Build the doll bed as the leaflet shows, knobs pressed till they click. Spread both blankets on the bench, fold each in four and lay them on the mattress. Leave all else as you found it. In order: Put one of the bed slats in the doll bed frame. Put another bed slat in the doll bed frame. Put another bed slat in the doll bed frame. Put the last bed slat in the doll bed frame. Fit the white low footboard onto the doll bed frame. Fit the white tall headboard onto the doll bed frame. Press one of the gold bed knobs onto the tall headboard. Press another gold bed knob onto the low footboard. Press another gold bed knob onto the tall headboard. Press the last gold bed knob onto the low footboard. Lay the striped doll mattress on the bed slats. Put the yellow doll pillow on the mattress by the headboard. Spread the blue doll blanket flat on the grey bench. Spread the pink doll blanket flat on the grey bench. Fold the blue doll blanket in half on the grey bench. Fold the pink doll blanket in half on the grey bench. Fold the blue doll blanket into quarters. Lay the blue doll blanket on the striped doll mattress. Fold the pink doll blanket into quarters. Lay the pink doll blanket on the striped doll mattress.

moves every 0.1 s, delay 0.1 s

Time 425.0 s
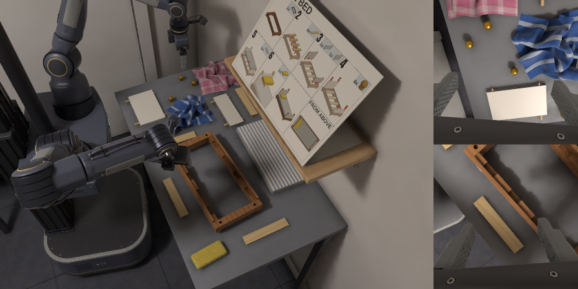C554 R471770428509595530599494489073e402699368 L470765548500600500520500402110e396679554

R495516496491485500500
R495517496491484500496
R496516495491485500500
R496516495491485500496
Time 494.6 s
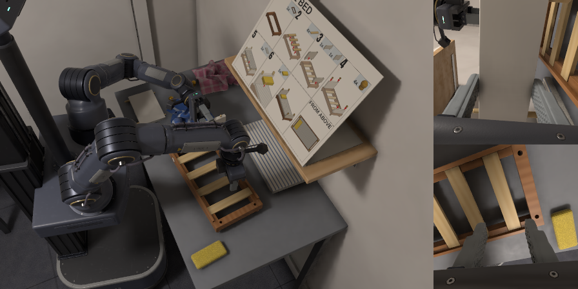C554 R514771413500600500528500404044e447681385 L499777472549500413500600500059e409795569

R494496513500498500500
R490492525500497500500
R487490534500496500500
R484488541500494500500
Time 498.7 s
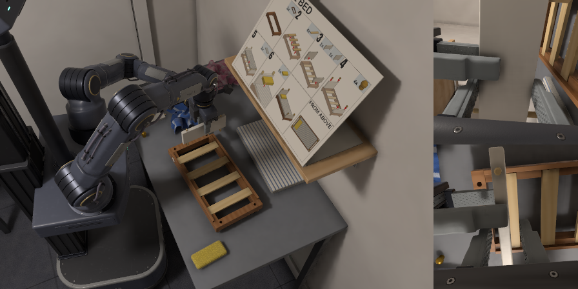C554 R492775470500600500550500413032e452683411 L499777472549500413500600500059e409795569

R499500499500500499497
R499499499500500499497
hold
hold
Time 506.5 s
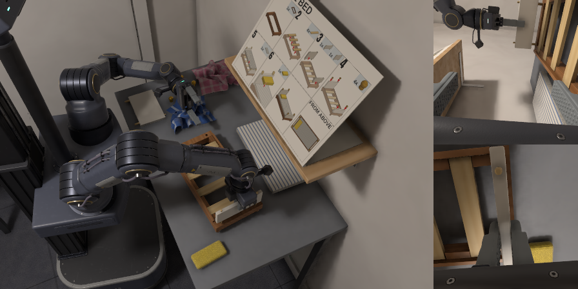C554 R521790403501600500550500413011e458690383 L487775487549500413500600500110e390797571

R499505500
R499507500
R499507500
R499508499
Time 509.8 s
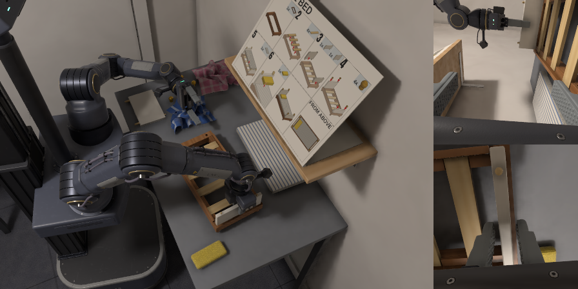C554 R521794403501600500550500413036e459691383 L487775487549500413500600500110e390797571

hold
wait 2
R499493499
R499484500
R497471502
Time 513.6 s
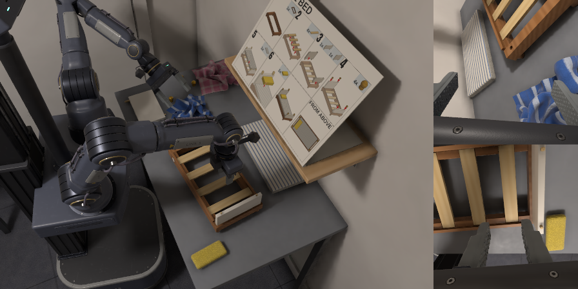C554 R510766415501600500549500413036e443679384 L468779508565555447437577504110e367721576

L484501515505490514500
L483503514505490514500
L483505514505491513500
L482507514504491513500
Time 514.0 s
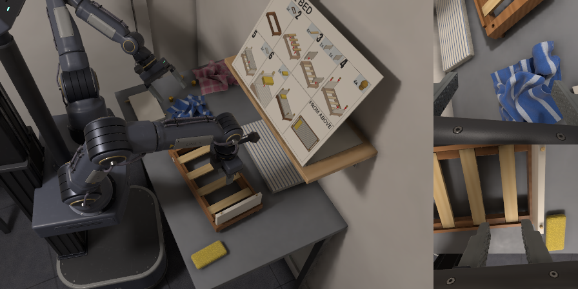C554 R510766414501600500549500413036e443679384 L462780514559571461423563499110e363704565

L480509513504490514500
L479511512505490514500
L479512512505491513500
L478512512505491513500
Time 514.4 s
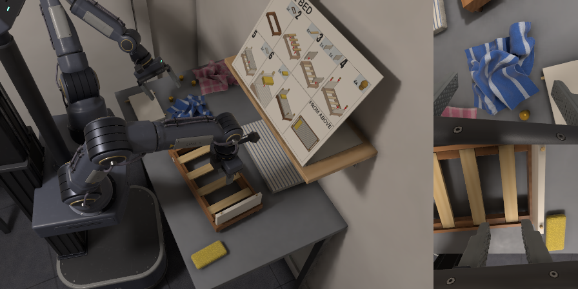C554 R510766414501600500549500413036e443679384 L453785520547585474412545489110e364690552

L478511512504491513500
L478511512505490514500
L478511511505490514500
L477512511505490514500
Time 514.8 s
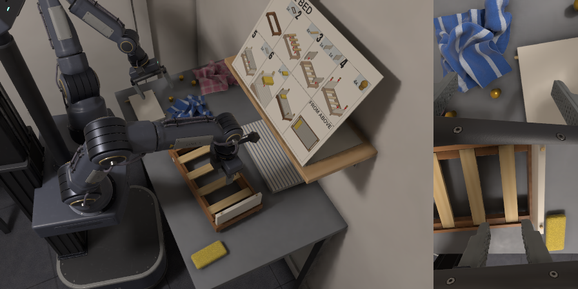C554 R510766415501600500549500413036e443679384 L444790525532594486406529479110e369681542

L477512511504491513500
L477511512504491514500
L478510512505490514500
L479509511505490513500
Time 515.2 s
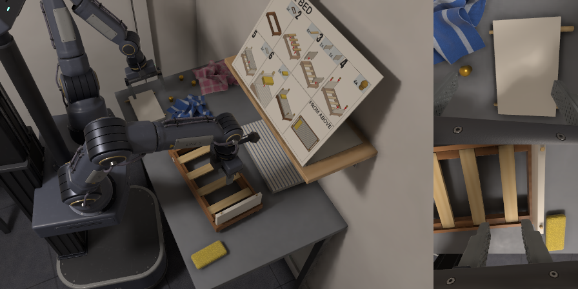C554 R510766414501600500549500413036e443679384 L435795530514599494406512467110e376677536

L479509510504491512500
L483507508503494510500
L489504505503496506500
L494501502502498503500
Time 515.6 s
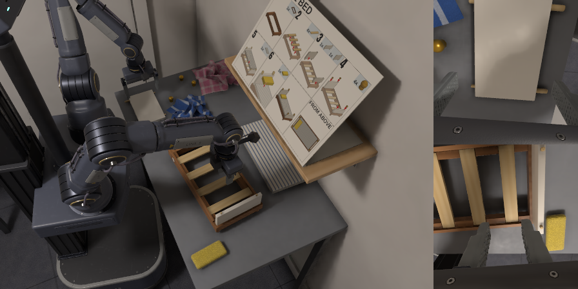C554 R510766415501600500549500413036e443679384 L429798533501600500409501459110e377680542

hold
hold
hold
L500503500
L500508500
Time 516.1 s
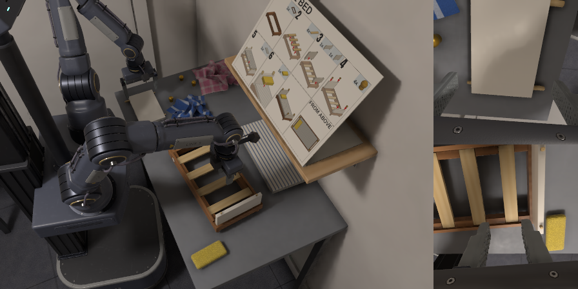C554 R510766414501600500549500413036e443679384 L428798534500600500409500458110e378680543

L500515500
L500521499
L500524499
L500523499
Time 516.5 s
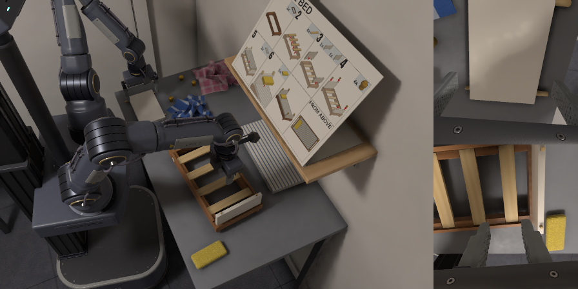C554 R510766414501600500549500413036e443679384 L428805534500600500409500458110e382688554

L499517499
L499511499
L499505499
hold
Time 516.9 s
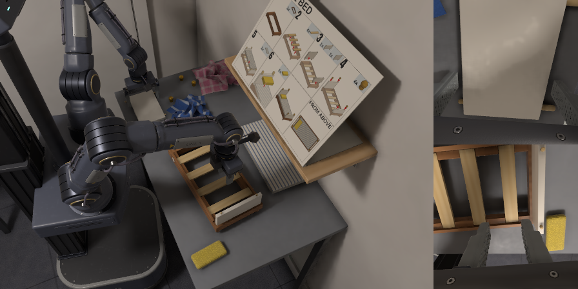C554 R510766415501600500549500413036e443679384 L429811533500600500409500458110e385693559

hold
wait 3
L500499501
hold
hold
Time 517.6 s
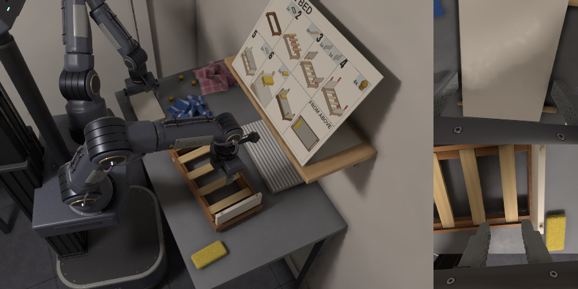C554 R510766415501600500549500413036e443679384 L429812534500600500409500458110e385693559

hold
L499500500
L499501500
L499502500
L499502499
L499503499
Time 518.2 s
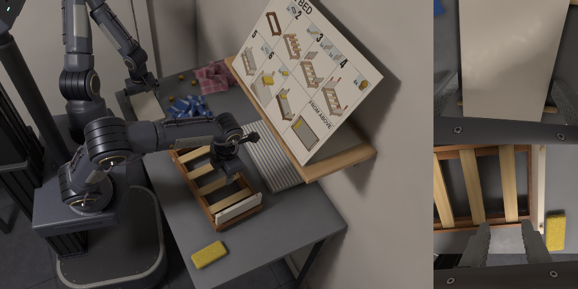C554 R510766415501600500549500413036e443679384 L429812534500600500409500458110e386694560

L499504499e501508507
L499505500e501508508
L499505500
hold
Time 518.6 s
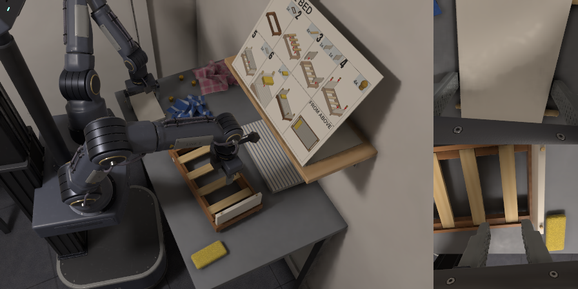C554 R510766415501600500549500413036e443679384 L428814534500600500409500458110e386696562

L500501499
hold
hold
L499500500
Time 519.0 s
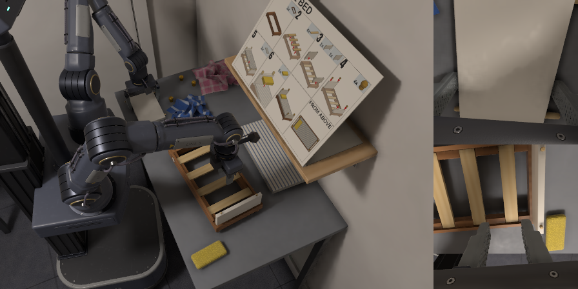C554 R510766415501600500549500413036e443679384 L428815534500600500409500458110e387697563

hold
L499500499500500500460
L499499499500500500460
L499499499500500500460
L499499500500500500460
L500500500500500500490
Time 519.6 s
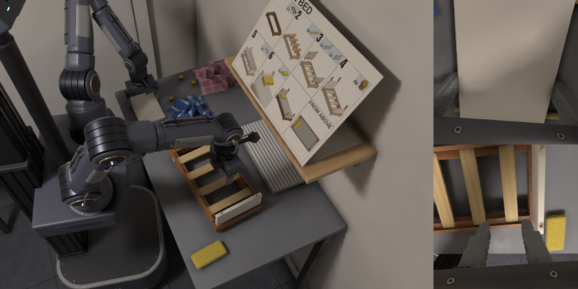C554 R510766415501600500549500413036e443679384 L428815534500600500409500458104e387697563

L500499500500500500490
L499499499500500500490
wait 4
L500495500
L501489500
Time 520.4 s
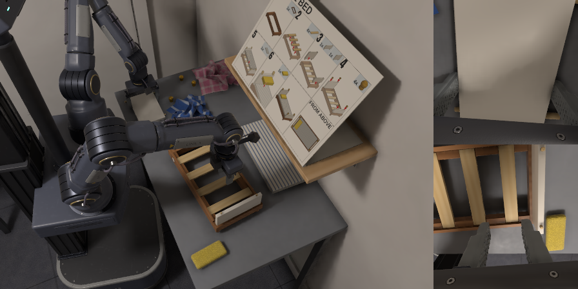C554 R510766415501600500549500413036e443679384 L428815534500600500409500458104e387697563

L503479499499501499500
L506471498499502498500
L512466495499503495500
L519467491498505492500
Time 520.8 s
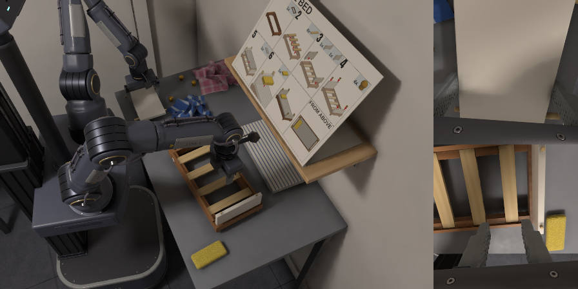C554 R510766415501600500549500413036e443679384 L430806533501600500409501460104e383690556

L527468487496507489500e485483476
L531470484495509487500
L531473483495510486500
L529477482495510485500
